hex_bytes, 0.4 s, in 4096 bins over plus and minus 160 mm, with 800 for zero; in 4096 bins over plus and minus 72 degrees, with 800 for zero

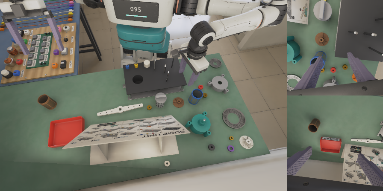R -414 448 434, 6 88 -48, 99 0 12, 128. L 181 615 400, 2 100 2, -42 -1 91, 69. Base. Camera 1572, -3 90 44, 100 3 0

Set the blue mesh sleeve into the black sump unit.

80080080080080080000067150A9847FF81F8016F1800800800
